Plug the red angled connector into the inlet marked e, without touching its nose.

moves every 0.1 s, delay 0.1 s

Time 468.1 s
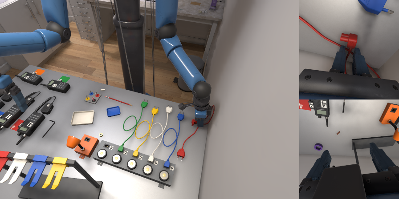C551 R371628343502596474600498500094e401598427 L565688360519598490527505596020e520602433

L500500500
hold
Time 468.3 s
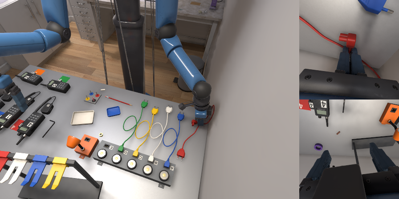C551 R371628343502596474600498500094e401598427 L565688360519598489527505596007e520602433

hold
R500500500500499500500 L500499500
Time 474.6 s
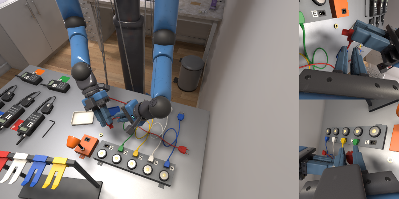C551 R456651339540565435413549496020e411602453 L465651348428564526452427549013e516599411

R497502494510501505500 L531471490
R495504490515503508500 L523478493
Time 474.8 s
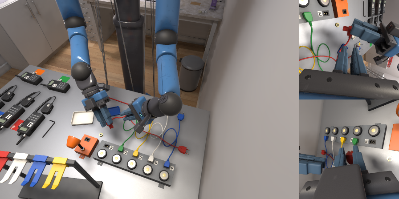C551 R456651339539568437413548498020e412602452 L475643345428564526452427549013e518599409

R494506488517504511500 L514487496
R493507488518505512500 L506494498
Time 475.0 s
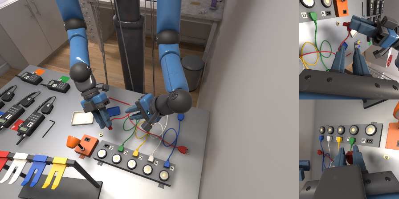C551 R455652337533576444410543505020e414602446 L480637343428564526452427549029e519598408

R492509488518506512500
R492511488516506512500
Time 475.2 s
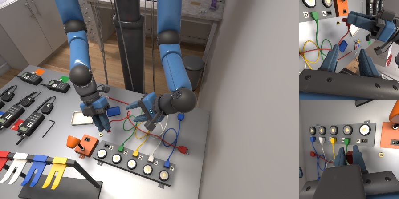C551 R454653335527583452407536511020e416601437 L482636343428564526452427549047e520598407

R492515489515507513500
R493519491515508514500 L500500500
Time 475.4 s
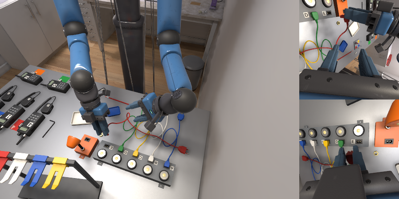C551 R452656331514592465405523522020e419599428 L482636343428564526452427549047e520598407

R495521494512507512500
R496522496507505508500
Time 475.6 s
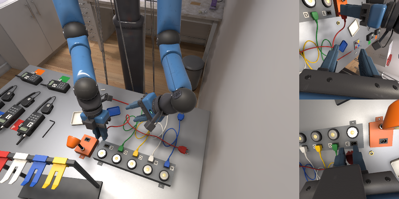C551 R450661329503597476405510530020e423595419 L481636343428564526452427549047e520598407

R497521497503502505500
R499516499
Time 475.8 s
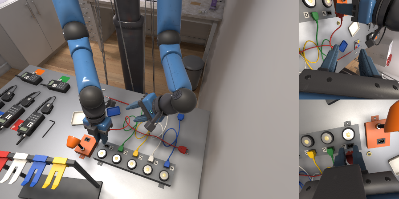C551 R449666328495598482406502534020e426592413 L482636343428564526452427549047e520598407

R500510501500500500500
hold
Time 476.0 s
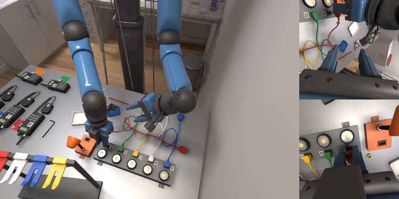C551 R449670328493598483406499534020e427591410 L482636343428564526452427549047e520598407

hold
L500500500
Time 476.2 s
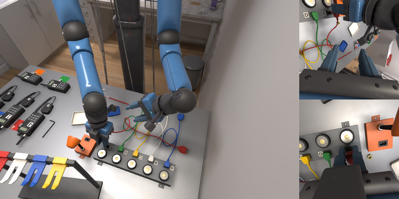C551 R449671328493598483406500534020e427591410 L482636343428564526452427549047e520598407

hold
R501503500
R501508500
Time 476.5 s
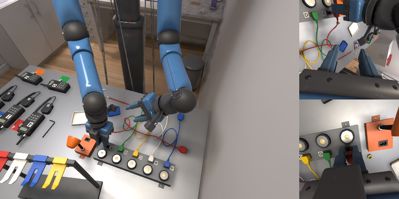C551 R449671328493598483406500534020e427591410 L482636343428564526453427549047e520598407

R501510500499500500500
R501508500
